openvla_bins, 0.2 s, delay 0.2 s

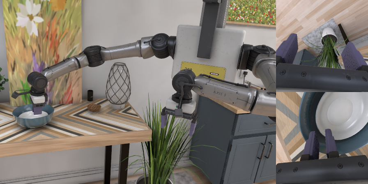R -524 97 1212, -19 88 43, -53 -46 71, 17. L 143 127 845, -8 95 31, -90 -20 38, 94. Base. Camera 1367, 8 -95 -31

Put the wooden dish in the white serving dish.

154 120 150 132 140 133 54 128 128 128 128 128 128 255 128 128 128
